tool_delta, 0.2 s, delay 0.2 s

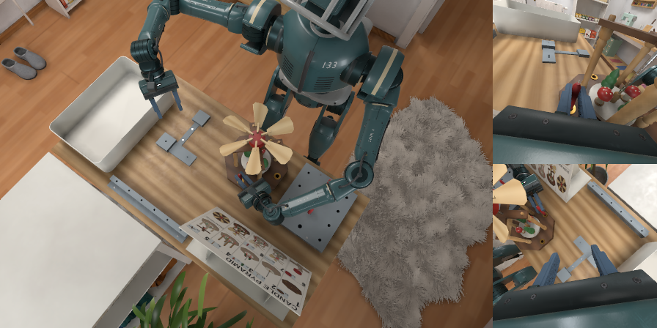R -259 975 559, 20 87 -45, -91 0 -41, 60. L -30 1179 395, -55 34 76, 81 0 59, 13. Base. Camera 2078, 0 94 35, 100 1 0

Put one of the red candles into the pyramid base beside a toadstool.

R500500500 L488500504500500500487 B500500500
